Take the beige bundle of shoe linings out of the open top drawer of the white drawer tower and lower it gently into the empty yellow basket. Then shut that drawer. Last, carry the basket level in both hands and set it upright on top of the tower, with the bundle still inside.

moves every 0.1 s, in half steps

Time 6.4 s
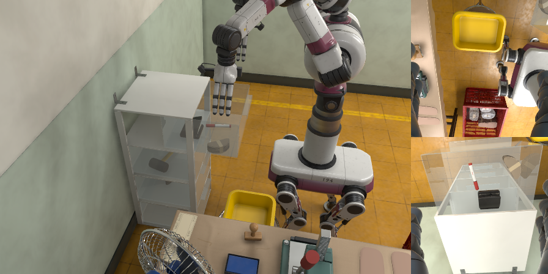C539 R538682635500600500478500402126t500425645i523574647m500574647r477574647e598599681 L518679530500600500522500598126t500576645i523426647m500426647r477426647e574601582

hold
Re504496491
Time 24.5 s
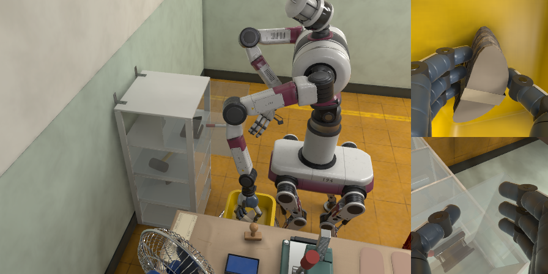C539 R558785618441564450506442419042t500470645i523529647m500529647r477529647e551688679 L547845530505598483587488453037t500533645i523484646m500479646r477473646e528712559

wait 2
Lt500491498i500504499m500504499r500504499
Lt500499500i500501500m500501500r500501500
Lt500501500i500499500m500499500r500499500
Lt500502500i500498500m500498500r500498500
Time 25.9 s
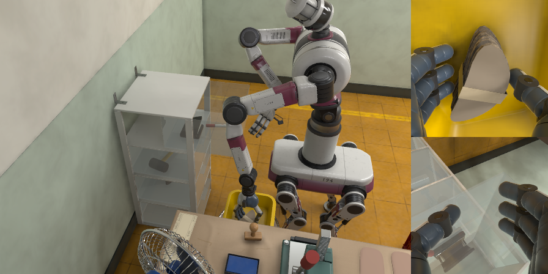C539 R558785618441564450506442419042t500470645i523529647m500529647r477529647e551688679 L548844530505598483587487453058t500540645i523464647m500464647r477464646e528711560

R494502501 L500464500
R479506504500500502500 L500452500
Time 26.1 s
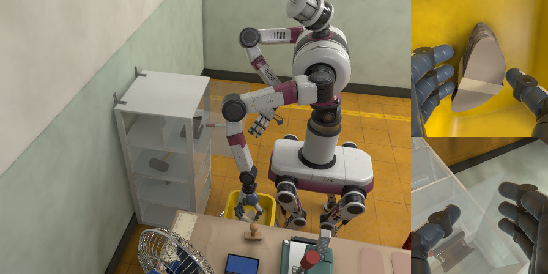C539 R557785618441564450506442419042t500470645i523529647m500529647r477529647e551688679 L548839530505598483587488453057t500539645i523464647m500464647r477464646e527708560

R464512507498500502500 L500440500
R456514507498500502500 L500424500
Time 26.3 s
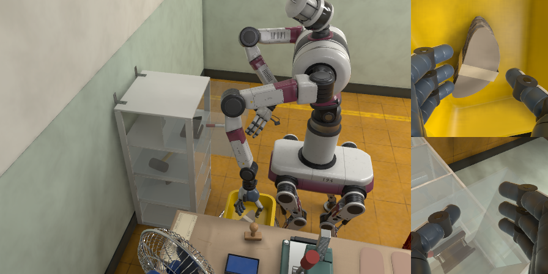C539 R553787619441563450506441419042t500470645i523529647m500529647r477529647e551688681 L548833530505598483587488453057t500539645i523464647m500464647r477464646e526703560

R449512508498502502500 L503414495502500502500
R440508512 L517418479506496509500
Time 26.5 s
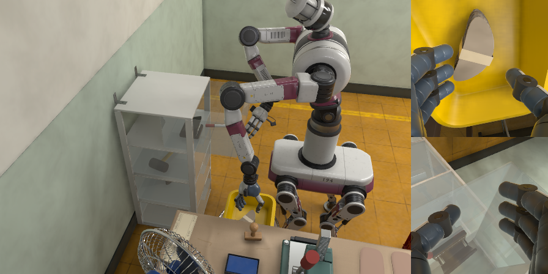C539 R548788619440562450506441420042t500470645i523529647m500529647r477530647e551687682 L548823529503599484587490453057t500539645i523464647m500464647r477464646e525694560

R427504516498504500500 L530438461511494517500
R417502518496504497500e503480535 L541474449516492522500
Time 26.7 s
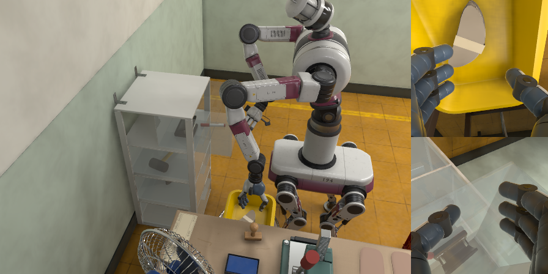C539 R540788621440562450505440420042t500470645i523529647m500529647r477530647e551685684 L552818525497599489589498455057t500539645i523464647m500464647r477464646e525688553

R412500519497504495500e503482537 L549504441520490524500
R408500520497504495500r500498500e504482531 L552516437521490527500
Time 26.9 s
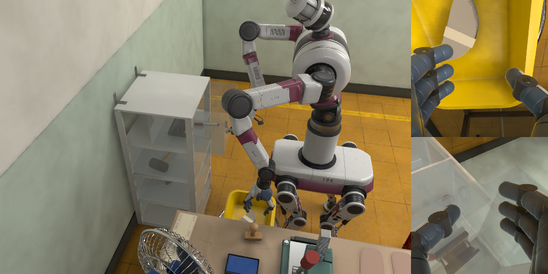C539 R531788623440562450504439421042t500470645i523529647m500529647r477530647e552683688 L556819519488599496590509458057t500538645i523464647m500464647r477464646e528690539

R408498520499506496500e503486525 L550516435521490529500
R410498520499506496500 L548516436521490529500
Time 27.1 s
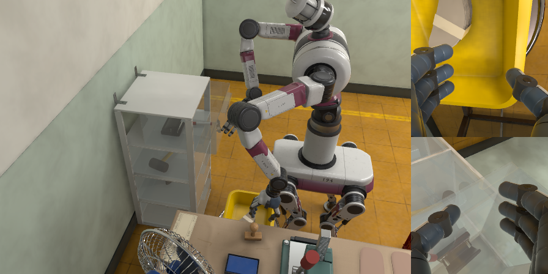C539 R522788625440563450502439421042t500470645i523529647m500529647r477530647e552682691 L561820513478598502590521463057t500538645i523464647m500464647r477464646e534693524

R410498520496506497500r500497500 L548518436521490529500
R408500520496506497500 L543520437521490529500
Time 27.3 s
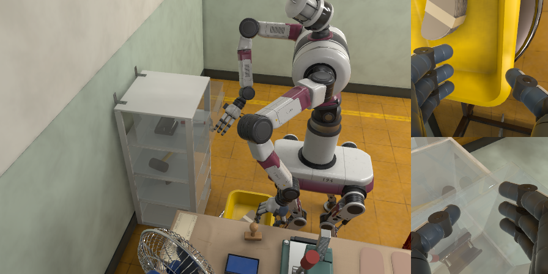C539 R513788627440563450500438422042t500470645i523529647m500529647r477530647e552682693 L566822506468594508589533468057t500538645i523464647m500464647r477464646e543697511

R416500520496506497500 L541522439521492527500
R434498515498504498500 L536522444519492524500
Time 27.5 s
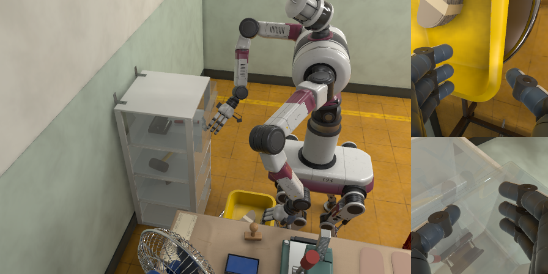C539 R505788629440563451498437422042t500470645i523529647m500529647r477530647e552682695 L570825501459590514586543473057t500538645i523464647m500464647r477464646e553702501

R455498511498504498500r500497499 L530518451518492522500
R476500505r500496499 L522514464513494517500
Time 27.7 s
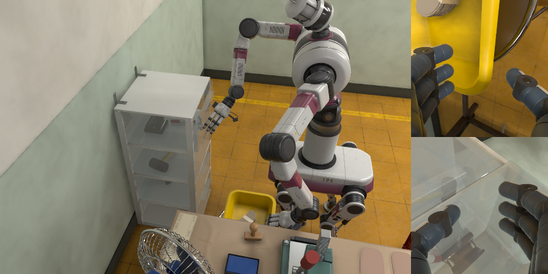C539 R501788629440563451497437422042t500470645i523529647m500529647r477529647e553683695 L572826496452586518583551478057t500538645i523464647m500464647r477464646e561706495

L515508477508496510500
L506504491
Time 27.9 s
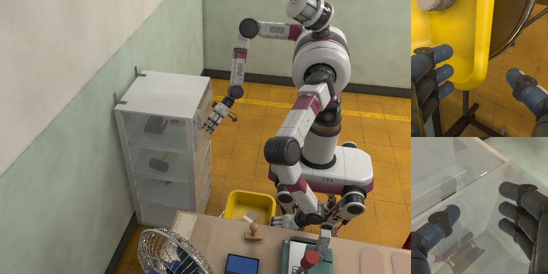C539 R501788629440563451497437422042t500470645i523529647m500529647r477529646e553683696 L574827494449584520582554481057t500538645i523464647m500464647r477464646e565708493

L500502498502500502500
Rr500498500
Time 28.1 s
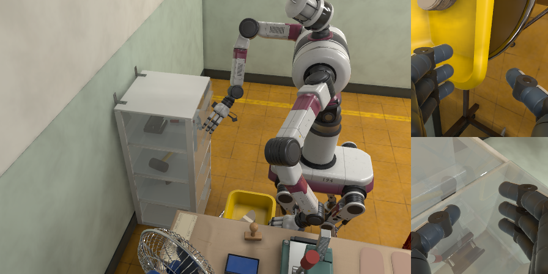C539 R501788629440563451497437422042t500470645i523529647m500529647r477529646e553683696 L573827494448583520581555481057t500538645i523464647m500464647r477464646e566709493

L500500500
hold
R495500503
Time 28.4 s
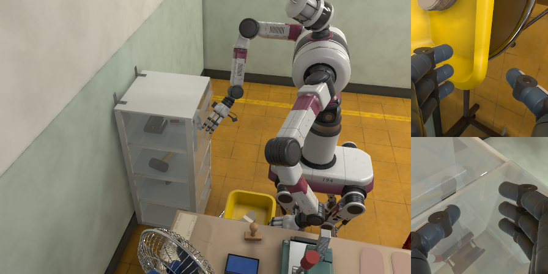C539 R501788630440563451497437422042t500470645i523529647m500529647r477529647e553683696 L573827494448583520581555481057t500538645i523464647m500464647r477464646e566709493

R491500502
R487500503
